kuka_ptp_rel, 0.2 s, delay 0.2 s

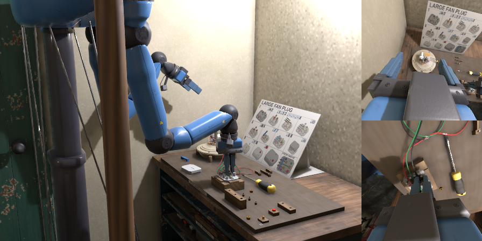R joints -12 7 97 -1 -103 -61, 478 -138 83, 2 -1 -100, 95 -31 3, 11. L joints 7 2 142 6 -95 -5, 513 250 348, 77 0 -64, 0 -100 0, 94. Torso joints 832. Base. Camera -318 -1448 638, 40 89 -23, 91 -41 -2

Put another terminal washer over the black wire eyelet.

R: GRIP(13.6)
